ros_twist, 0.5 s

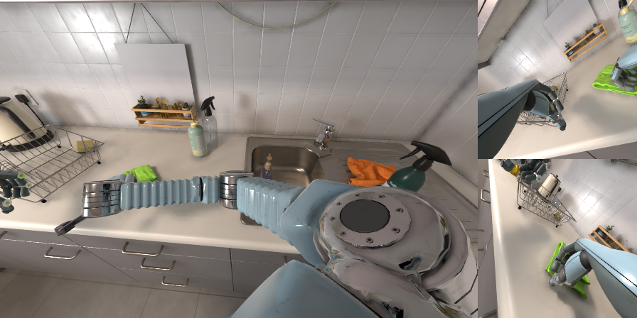R 597 35 21, 0 0 -100, 100 -7 0, 16, tips 16 73 127, 25 105 127, 7 106 127, -11 105 123, -27 108 107. L 669 234 132, 8 -4 -100, -88 47 -9, 27, tips 16 -67 127, 25 -111 127, 6 -111 127, -11 -112 122, -28 -115 106. Camera 105 -54 481, 58 -49 -65, -65 -76 0

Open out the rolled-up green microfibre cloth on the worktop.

right_twist: {linear: {x: 0.000, y: 0.000, z: 0.000}, angular: {x: 0.00, y: 0.00, z: 0.00}}
right_gripper: {position: 0.005}
right_thumb: {thumb_x: 0.000, thumb_y: 0.005, thumb_z: -0.001}
right_index: {index_x: 0.000, index_y: -0.017, index_z: 0.000}
right_middle: {middle_x: 0.000, middle_y: -0.017, middle_z: 0.001}
right_ring: {ring_x: 0.000, ring_y: -0.017, ring_z: 0.000}
right_little: {little_x: 0.000, little_y: -0.018, little_z: 0.000}
left_twist: {linear: {x: 0.000, y: 0.000, z: 0.000}, angular: {x: 0.00, y: 0.00, z: 0.00}}
left_gripper: {position: 0.028}
left_thumb: {thumb_x: 0.000, thumb_y: 0.000, thumb_z: 0.000}
left_index: {index_x: 0.000, index_y: 0.000, index_z: 0.000}
left_middle: {middle_x: 0.000, middle_y: 0.000, middle_z: 0.000}
left_ring: {ring_x: 0.000, ring_y: 0.000, ring_z: 0.000}
left_little: {little_x: 0.000, little_y: 0.000, little_z: 0.000}
